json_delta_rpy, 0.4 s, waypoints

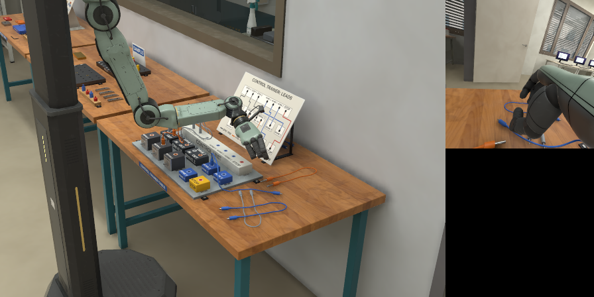R 537 -371 129, 22 -51 -83, -48 -80 36, 13, tips 22 34 129, 23 79 131, 8 52 90, -13 48 80. Base. Camera -577 -1845 1078, 48 76 -44, 85 -53 1

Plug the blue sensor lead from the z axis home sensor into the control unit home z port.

{"arm": {"position": {"x": -11.3, "y": -30.7, "z": -87.5}, "rotation": {"roll": 11.6, "pitch": -11.5, "yaw": -15.2}, "grip": 0.12, "thumb": {"thumb_x": -0.3, "thumb_y": 0.1, "thumb_z": 0.1}, "index": {"index_x": -0.1, "index_y": 0.2, "index_z": -0.1}, "middle": {"middle_x": -0.1, "middle_y": 0.1, "middle_z": -0.6}, "ring": {"ring_x": 0.0, "ring_y": -0.1, "ring_z": -0.6}}, "base": {"forward": 0.1, "left": 0.0, "turn_left": 0.0}}
